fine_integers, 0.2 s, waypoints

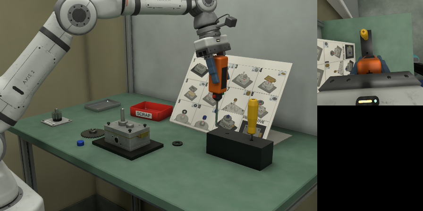R 672 -263 248, 3 -33 -94, -100 -9 0, 42. Camera -182 -963 491, 63 72 -29, 75 -66 -2
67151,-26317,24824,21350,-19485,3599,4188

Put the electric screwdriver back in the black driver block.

69225,-28403,24487,21344,-19477,3703,3205
